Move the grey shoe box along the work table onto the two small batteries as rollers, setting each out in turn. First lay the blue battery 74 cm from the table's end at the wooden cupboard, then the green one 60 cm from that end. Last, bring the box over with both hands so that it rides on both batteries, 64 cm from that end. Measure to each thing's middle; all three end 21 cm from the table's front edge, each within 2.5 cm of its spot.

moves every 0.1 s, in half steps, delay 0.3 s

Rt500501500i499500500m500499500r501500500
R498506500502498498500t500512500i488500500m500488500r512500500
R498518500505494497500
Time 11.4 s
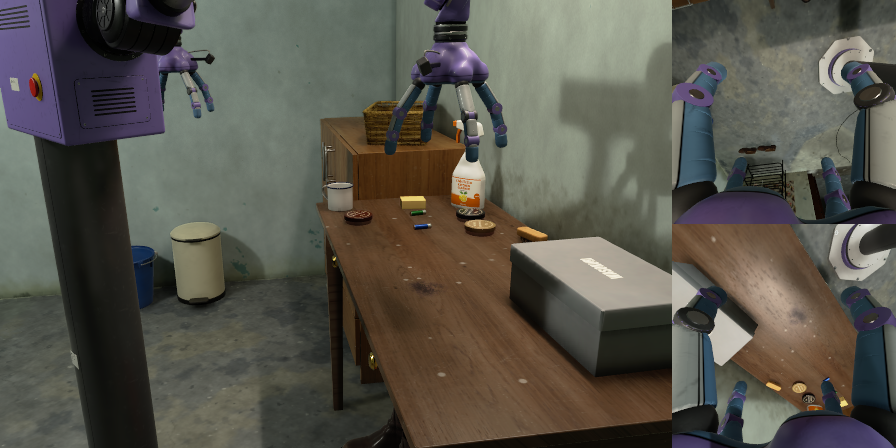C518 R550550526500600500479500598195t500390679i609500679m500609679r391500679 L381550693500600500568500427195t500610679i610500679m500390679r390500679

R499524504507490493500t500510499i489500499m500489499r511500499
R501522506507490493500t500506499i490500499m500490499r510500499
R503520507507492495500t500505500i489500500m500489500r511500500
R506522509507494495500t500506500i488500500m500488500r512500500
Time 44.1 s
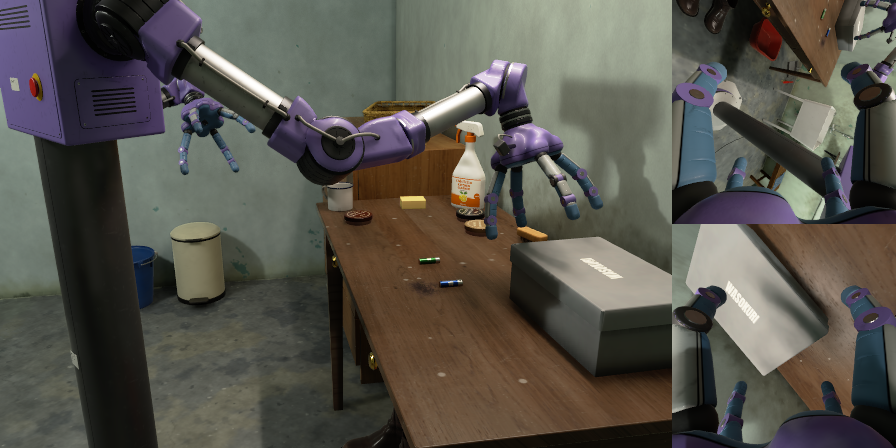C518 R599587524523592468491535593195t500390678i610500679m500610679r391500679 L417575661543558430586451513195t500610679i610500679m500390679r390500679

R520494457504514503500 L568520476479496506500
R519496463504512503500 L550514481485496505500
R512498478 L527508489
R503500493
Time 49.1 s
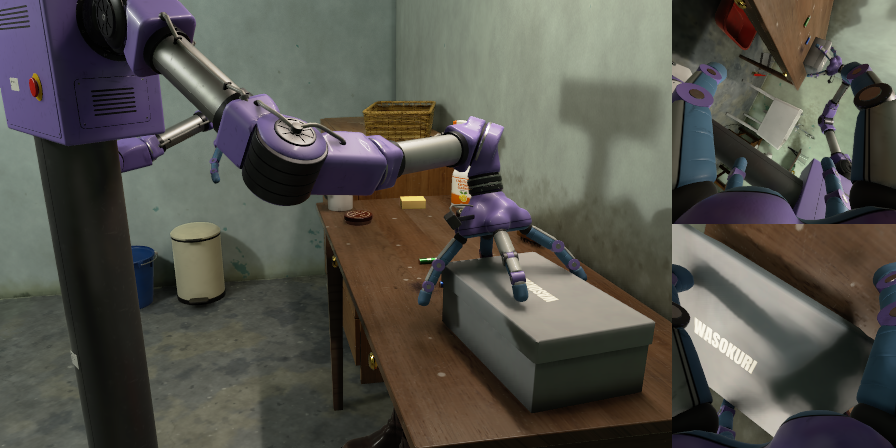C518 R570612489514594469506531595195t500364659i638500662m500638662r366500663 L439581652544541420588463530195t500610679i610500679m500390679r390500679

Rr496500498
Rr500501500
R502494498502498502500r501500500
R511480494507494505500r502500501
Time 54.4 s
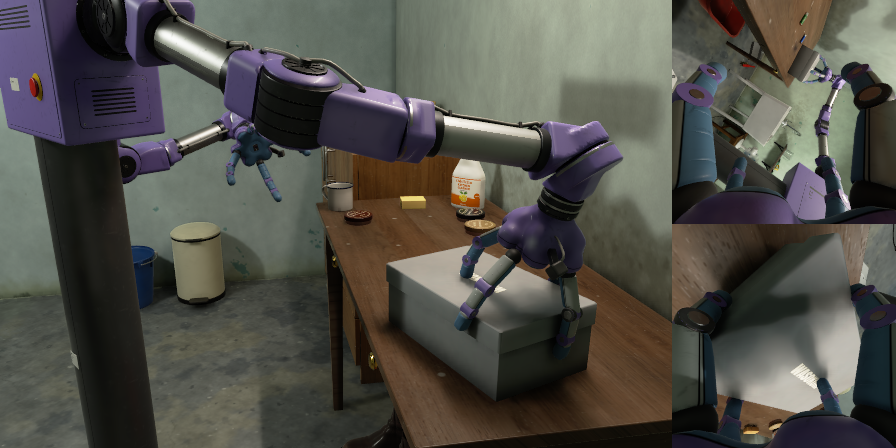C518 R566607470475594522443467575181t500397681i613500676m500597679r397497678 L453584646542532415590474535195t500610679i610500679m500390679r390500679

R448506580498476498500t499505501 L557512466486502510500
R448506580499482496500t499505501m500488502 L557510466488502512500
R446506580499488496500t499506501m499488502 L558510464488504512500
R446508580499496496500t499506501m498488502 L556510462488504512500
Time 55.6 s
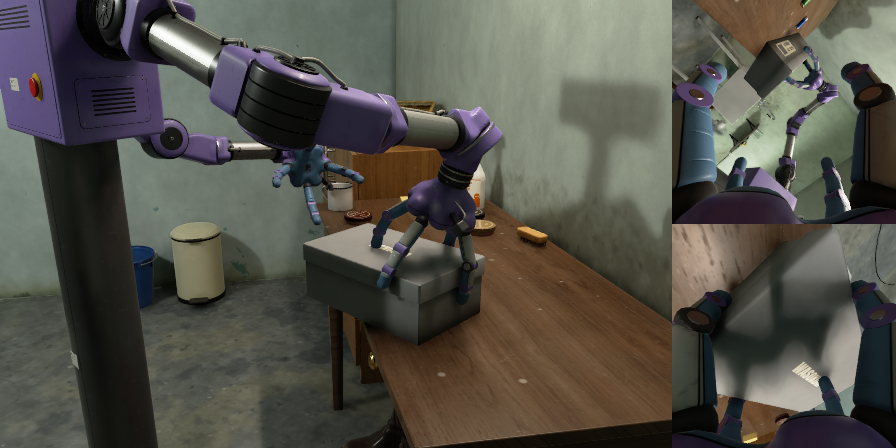C518 R535607516470594516429467562181t500396681i616498675m504597679r399499679 L487590622528514405596506529195t500610679i610500679m500390679r390500679

R471506570504534501500 L520498471499506508500
R476506565504532501500 L517498473499504508500
R481506559504530501500 L514498478499504506500
R484506554506528499500 L512500480499504506500
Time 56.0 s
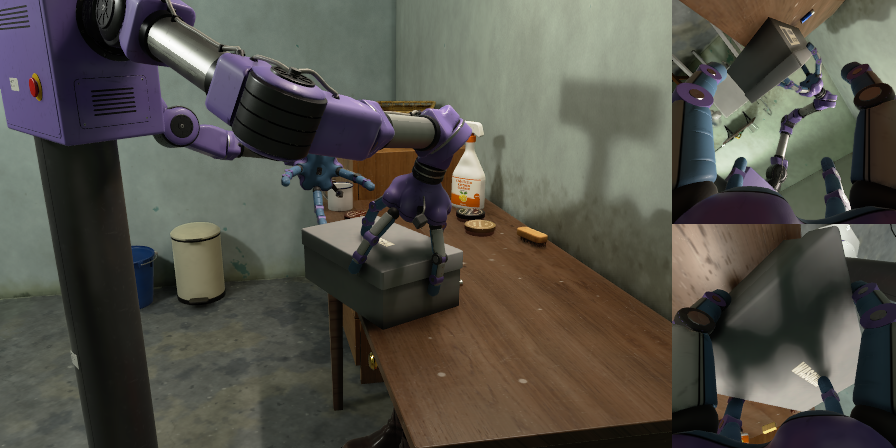C518 R527607531474594524446466577180t500395680i615498676m502595680r399498679 L494590614523511403596515524195t500610679i610500679m500390679r390500679

R487506548506524499500 L510498481
R490506541504520501500i484502506m496492501r518499503 L510498481499502504500
R493504539504518501500 L507500485499502504500
R494506533504516499500
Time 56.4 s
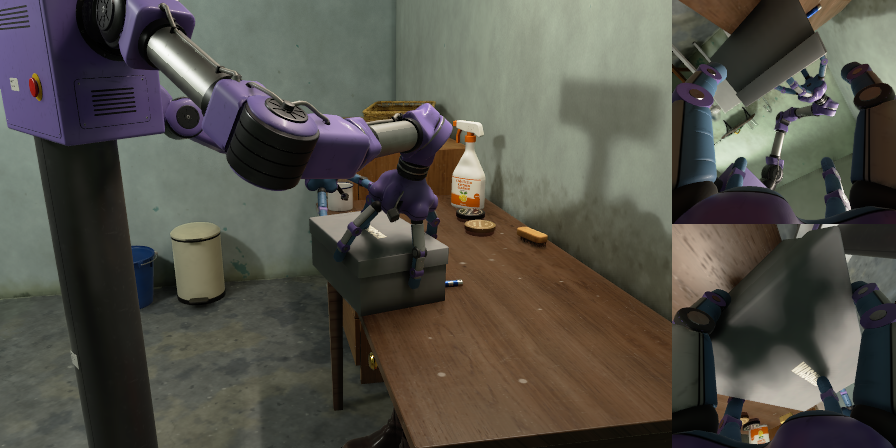C518 R524607541479594528458465584180t500395680i615498676m501595680r399498679 L496590609519511402596519521195t500610679i610500679m500390679r390500679

R493506527504514499500
Rt500508502r518498503
L502500500
hold
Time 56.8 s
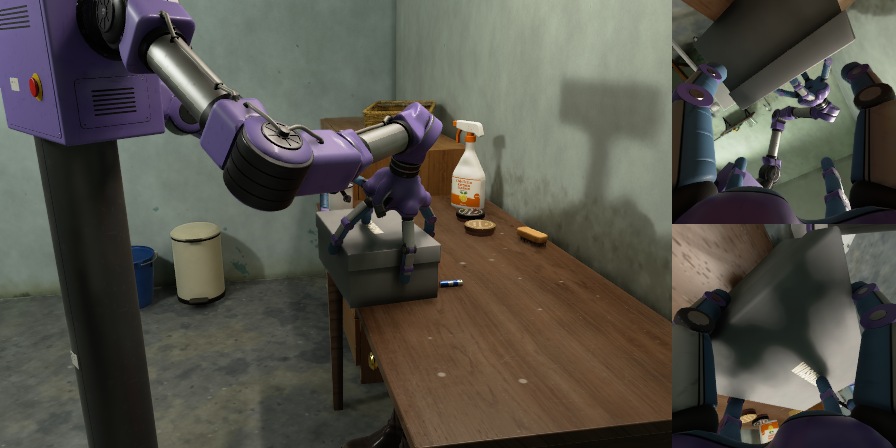C518 R522607548481593530467465588179t500395680i615499676m501594680r399498679 L497590606518511402596522520195t500610679i610500679m500390679r390500679

hold
R497506514 L502500488498502500500
R496506520504506499500i484501506m498494502r518497503 L506500477
R496506520 L507500473498504500500
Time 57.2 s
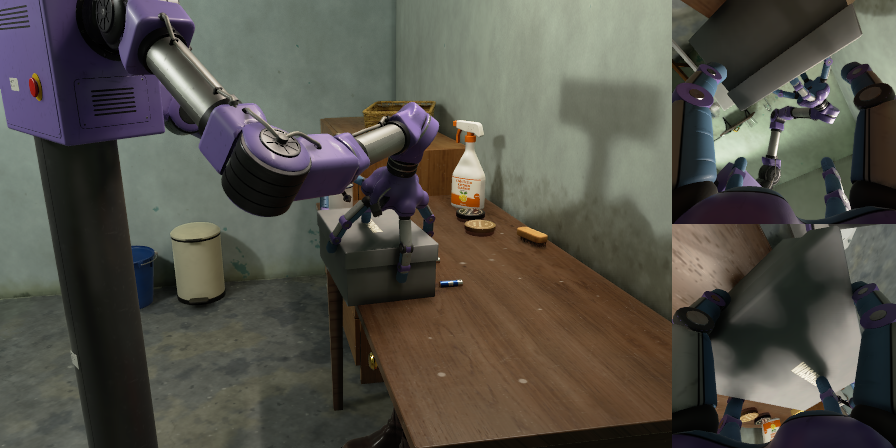C518 R522607549482593531469465588179t500395680i615499676m501594680r399497679 L497589606518511402596522520195t500610679i610500679m500390679r390500679

R497506518 L506502477
L507500485500502498500
R498506512t500508503i483503507m499490502r518504503 L505500485498502498500
L503502486i498502501
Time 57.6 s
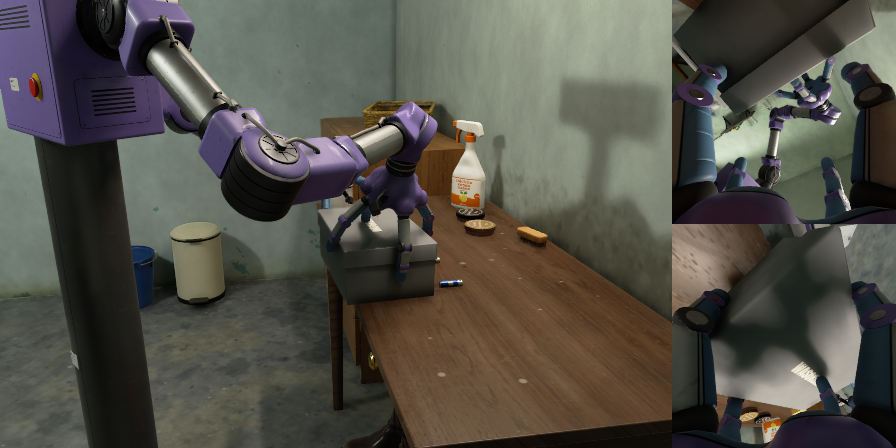C518 R522607551482593531470465588180t500394680i615498676m500593680r399497679 L498589602516510402596522518195t500610679i610500679m500390679r390500679

hold
R496508509502504498500 Li497503502
Li497504502
Li496504502
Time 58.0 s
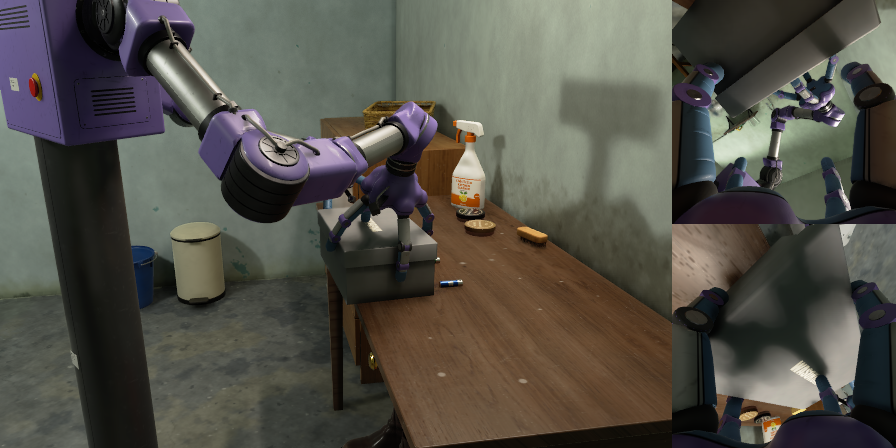C518 R522607551482593532470464588180t500392679i616497676m502591681r399495679 L499589601514512402596521517195t500610679i612498678m500390679r390500679

R499500508504504499500 L500494490494500499500i496505501
R499488504507504497500 L504482489i496505501
R502474502 L508470489494502501500i495505502
R503464505507502497500 L510462492494504501500
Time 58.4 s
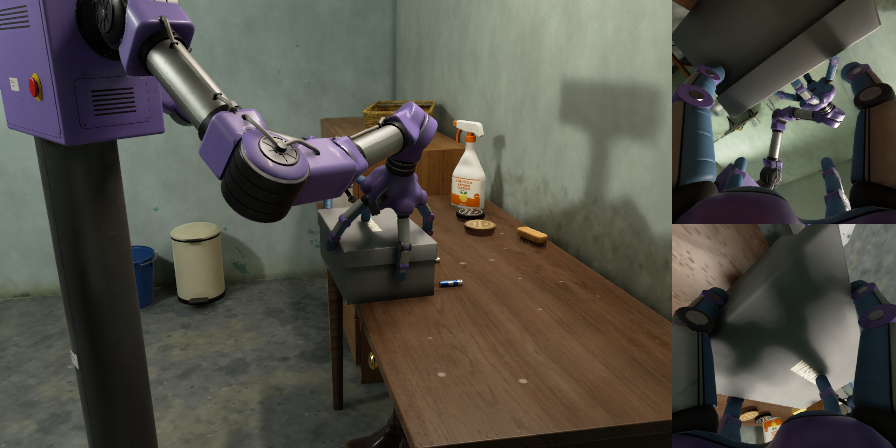C518 R522607551482593532470464589180t500392679i616497676m502592681r399496679 L499589601514512402596522516195t500610679i611498679m500390679r390500679

R509464508t500508502i482501506m500495500 L511460494i491502504
R511470508 L511464494494502497500i490502504
R506478509 L509474494i489501504
R502488509 Li488501504
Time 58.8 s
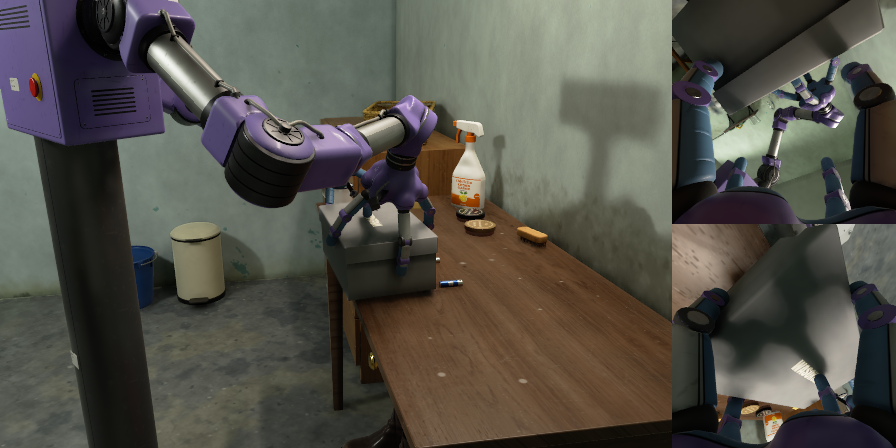C518 R522603551484593534471463588176t500393680i615498676m501589681r399497679 L500585600512513402596523515195t500610679i615501677m500390679r390500679

Rr518501503 Li487501505
Li486501505
Li486501505
R499500506 L501496492494498497500i486501505
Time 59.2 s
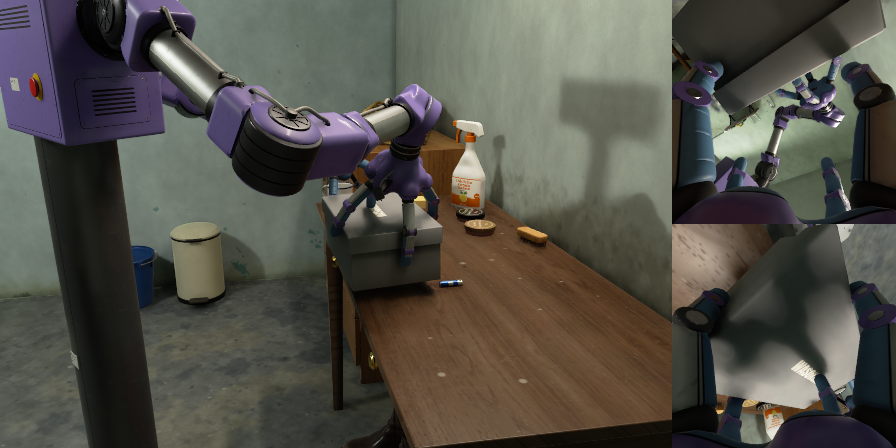C518 R524598551484593534470462588176t500393680i615498676m501589681r399497679 L502580601511513401596523513195t500610679i614501677m500390679r390500679

R506498509502504500500 L505496493495498493500i485501505
R516498511 L511494496496496489500
R524498513502504500500 L519492497495492485500i484502505
R532498512 L521494498495490483500
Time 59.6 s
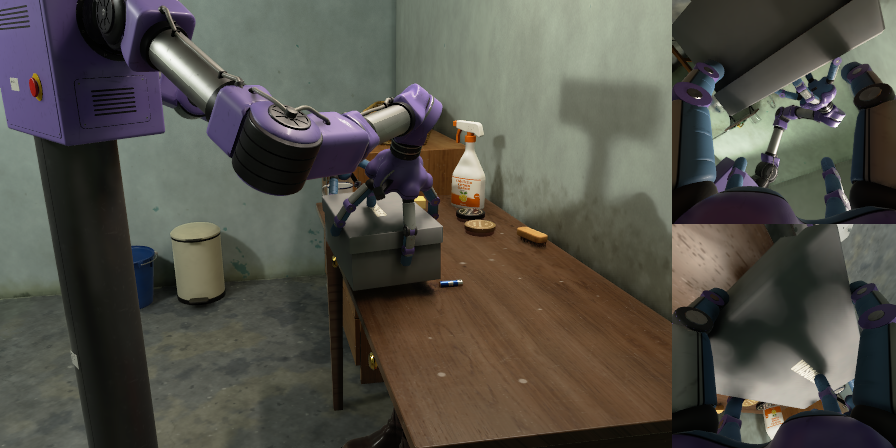C518 R525598551484592535470462588176t500393680i615498676m501589681r399497679 L502580601511514402596522514195t500610679i613500678m500390679r390500679

R540498514502504500500i482500506r518501503 L525492499496488479500i484502506
R546498517502506500500 L529494499496486477500
R548500517 L531496500497486475500i485502505
R548500517500506498500 L531496500495486473500
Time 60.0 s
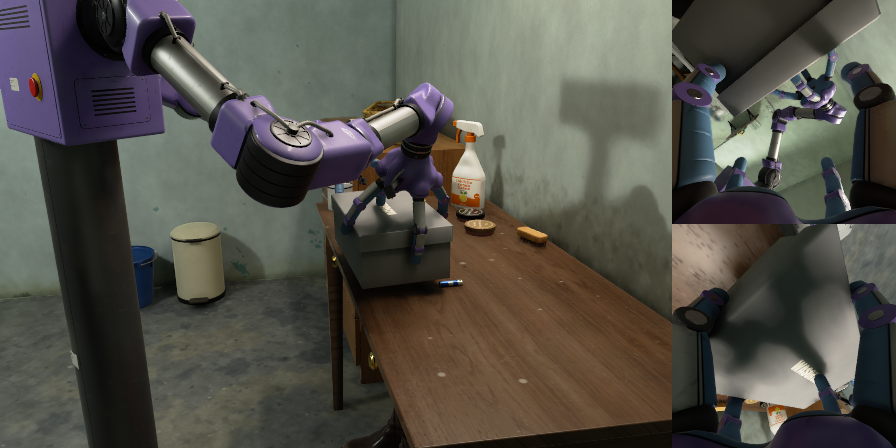C518 R531598553484592535471462588176t500393679i615498676m501589681r399496679 L506579602516514402597513518195t500610679i611500678m500390679r390500679

R548500517 L531498498495486473500
R546500517 L529498497495484475500
R542500516502506500500m501496501r518500503 L527498497494486477500
R538500515 L523500494494486477500
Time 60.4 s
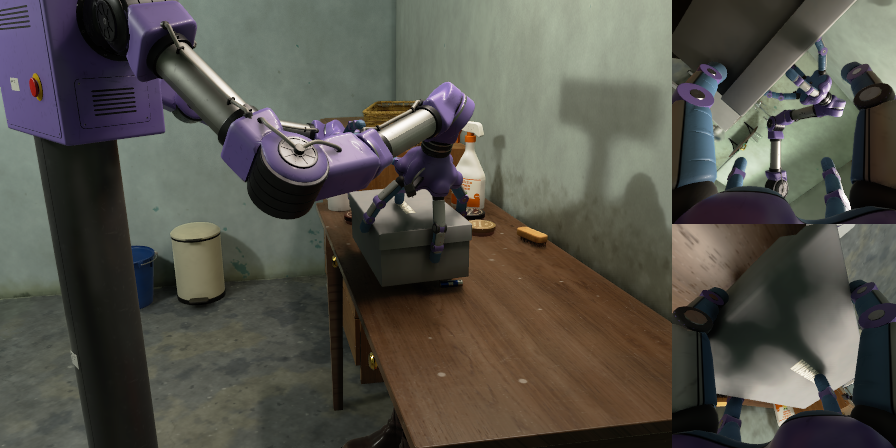C518 R541598554484592536473461588176t500392679i615497676m501588681r399496679 L513579604527513405596496527195t500610679i610500679m500390679r390500679

R534500514500504498500 L521500494494488479500
R530502514500504498500 L518502493493490480500i486501504
R524502513 L516502493491490484500i486500504
R520506512 L512504490490492486500
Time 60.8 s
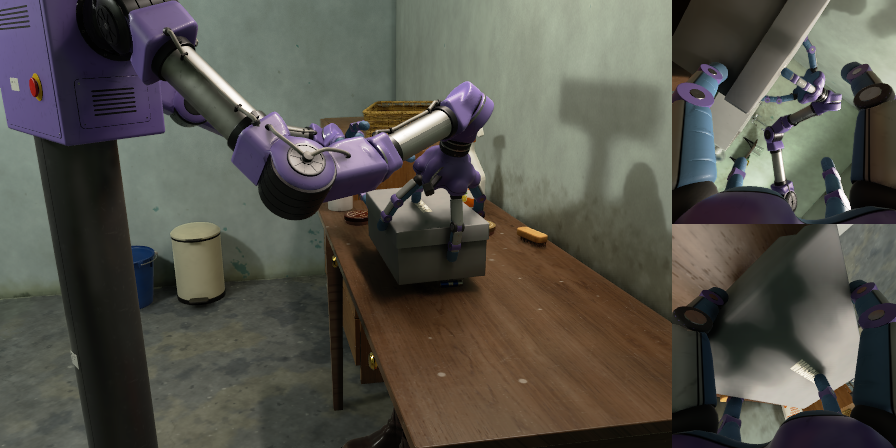C518 R550598556484592536475461589177t500392679i615497676m501588681r399495679 L519579605538510408591482536195t500610679i609501679m500390679r390500679

R514508511 L508508491492492488500i487500504
R510512512 L506508491492494490500
R502514509 L498512487491494492500i488500504
R500516508t499511503m501498500r518500503 L498512489489494494500
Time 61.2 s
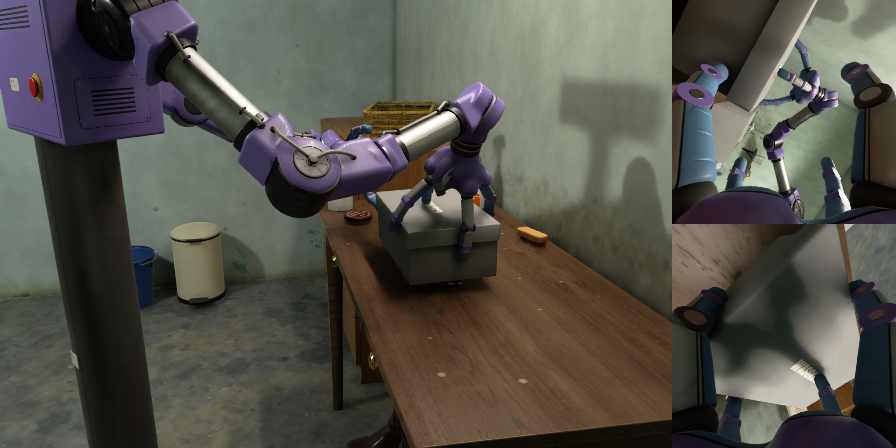C518 R556599557485592535475462589177t500392679i615497676m501588681r399495679 L522581606545506411587474542195t500610679i609501679m500390679r390500679

R499516506 L494514487489496494500
R499514508 L496510489491498494500i489498504
R496508509 L496504489
Li490498504
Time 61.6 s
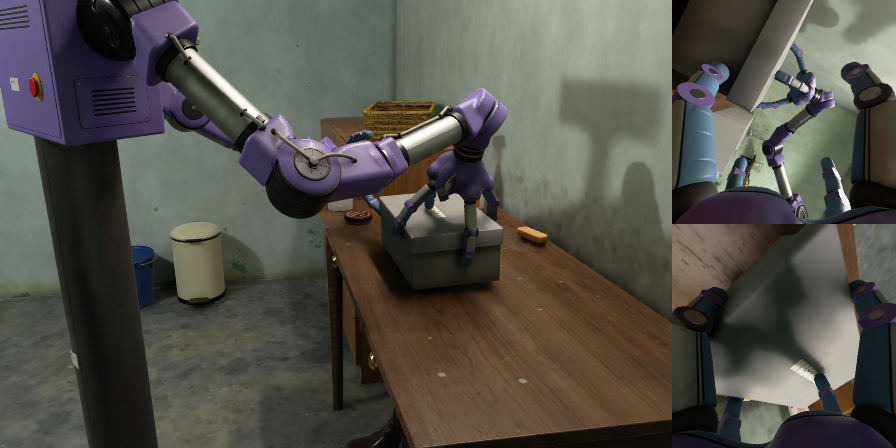C518 R557602557486592535475462589177t500392679i615497676m502588681r399495679 L523585606550503413584472547195t500610679i608501679m500390679r390500679

hold
L494494487492502499500i491498503
hold
Li491498502
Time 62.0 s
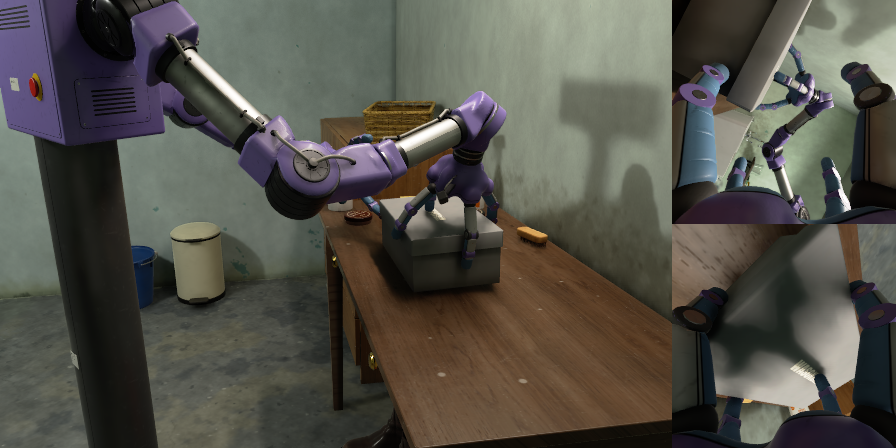C518 R557603557486593534475463590177t500392679i615497676m501588681r399495679 L523586606551503414583471548195t500610679i608501680m500390679r390500679

Li492498502
R497502504
R498502498 Li493498502
R500502490t500505502i491500503m500499500r509500502 L493494493
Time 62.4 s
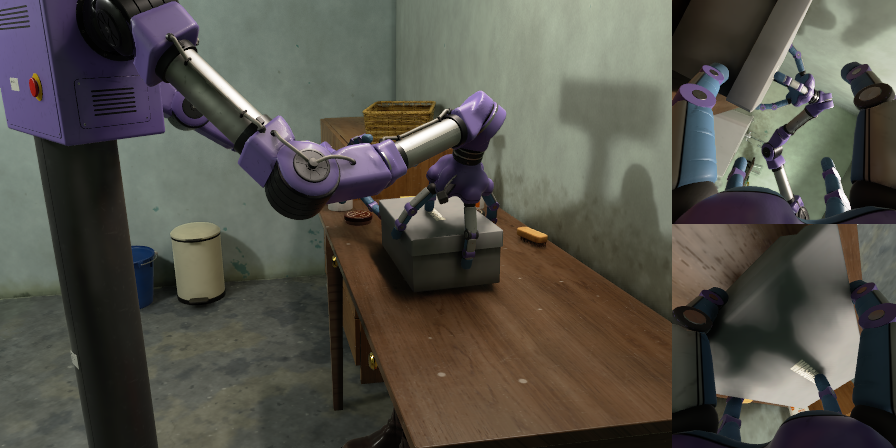C518 R557603557486593534475463590177t500392679i615497676m502588681r399495679 L523586606551503414583471548195t500610679i608500680m500390679r390500679

R501502486504504501500t500499500i500499500m500499500r500499500 L489494502
R500502488t500497500i502500499m500501501r498499500 L487496514i495498502
R500502492t500495499i504500498m500503501r496499500 L483500523i502500500
R501502494t500489495i510501493m500517499r487501497 L482494531i506501498
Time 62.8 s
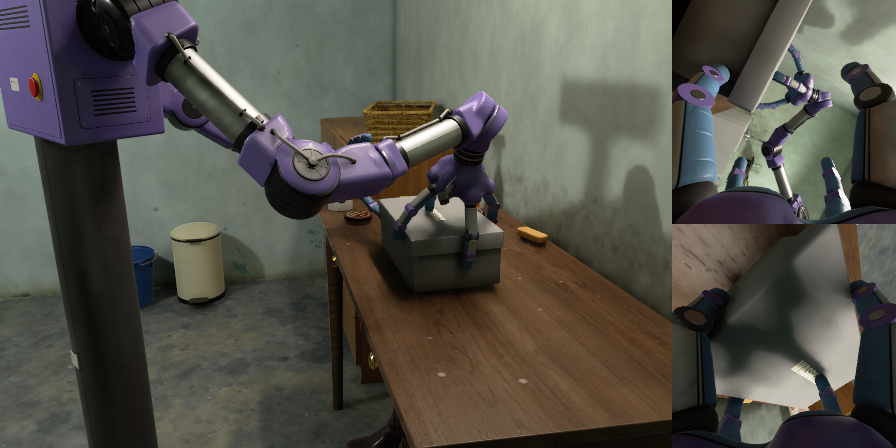C518 R557603556486593535475462589177t500393679i616497675m502590680r399497679 L523586606551501414583471548195t500610679i605500680m500390679r390500679

Rt500481488i522502486m499534488r475503488 L479488535i507502498
R500488500t500481487i518502488m499533485r478503487 L476476542i505501498
R500468500t500490491i508502494m499523487r486503490 L471468547
R500444498t500498497i496501501 L468460549
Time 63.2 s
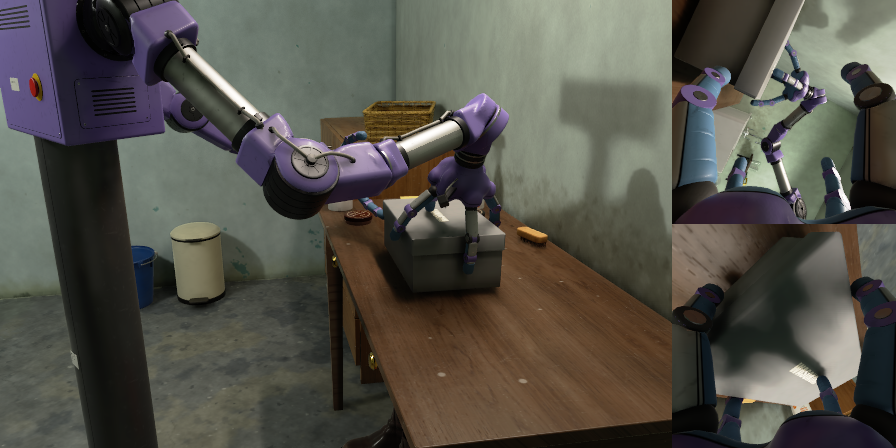C518 R557603554486592536477461589195t500384676i622498671m501600681r389496677 L519585611551500414583472549195t500610679i606499680m500390679r390500679

R501430496i493501503r498501499 L469458547
R502424490i496500502 L472460542
R502422488 L475464538
R503426484 L478466532
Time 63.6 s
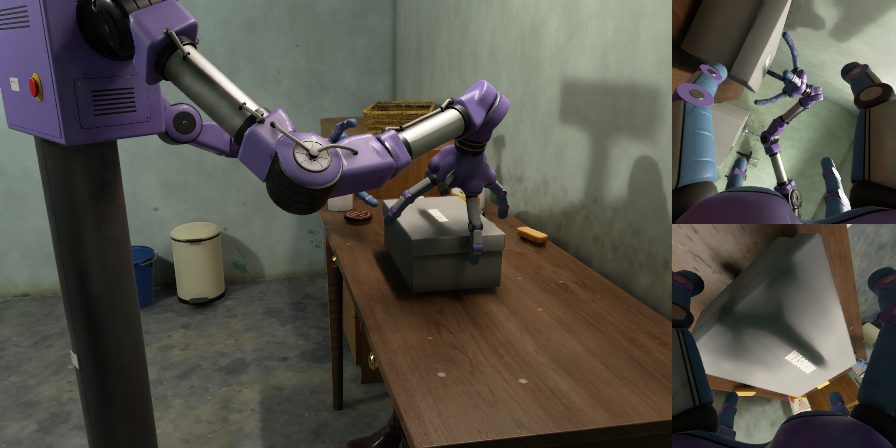C518 R557595554486592536477461589195t500370665i632500664m500628667r371500666 L514578621551500414583472549195t500610679i610500679m500390679r390500679

R501436482 L480468531
R502446478 L485476524
R504452476
R504464480
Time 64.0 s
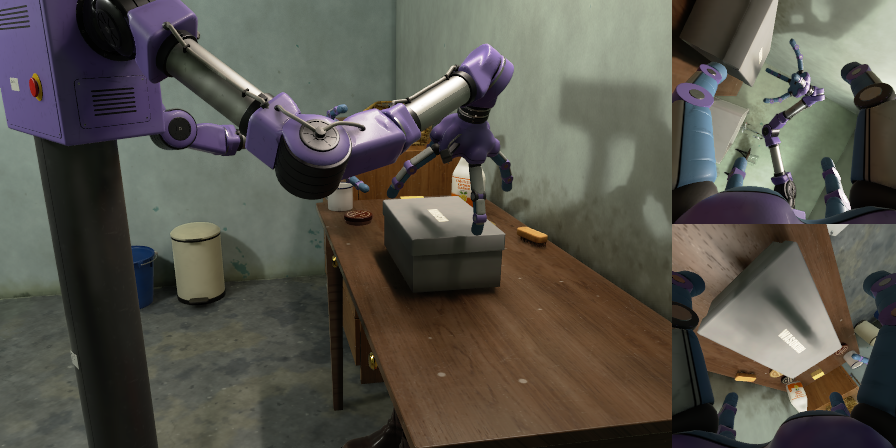C518 R558580551487592536477461589195t500371666i630500666m500629666r371500666 L508570629551500414583472549195t500610679i610500679m500390679r390500679

R502482490 L500500500
hold
hold
hold
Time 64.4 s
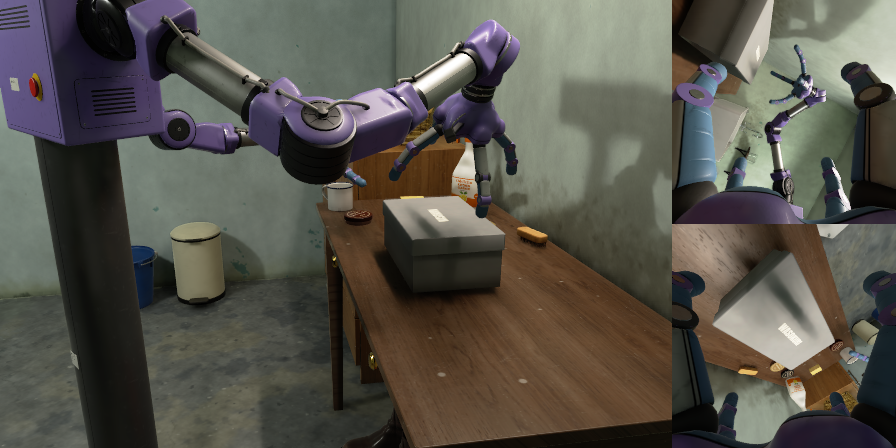C518 R558571547486592536477461589195t500371666i630500666m500629666r371500666 L507568631550499414583472549195t500610679i610500679m500390679r390500679

hold
hold
hold
hold
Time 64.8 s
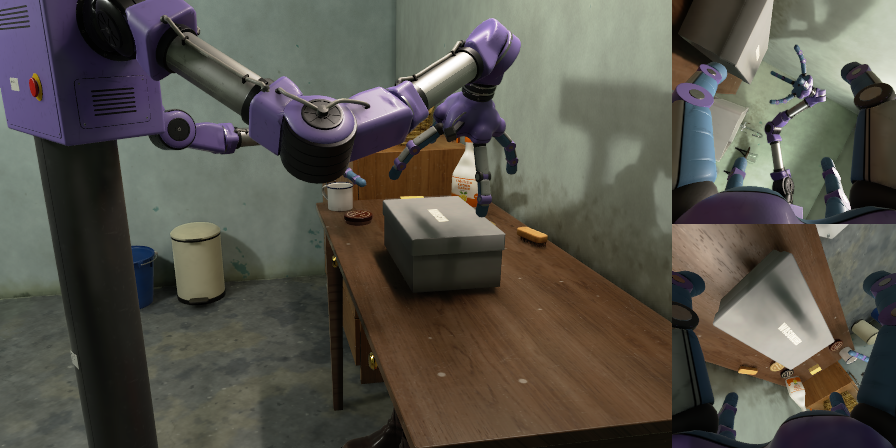C518 R558571547486592536477461589195t500371666i630500666m500629666r371500666 L507568631550499414583472549195t500610679i610500679m500390679r390500679

hold
hold
hold
hold
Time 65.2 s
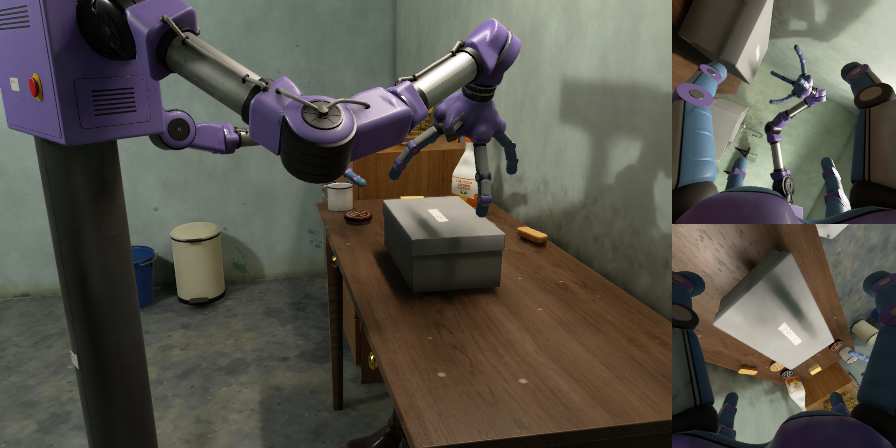C518 R558571547486592536477461589195t500371666i630500666m500629666r371500666 L507568631550499414583472549195t500610679i610500679m500390679r390500679

done
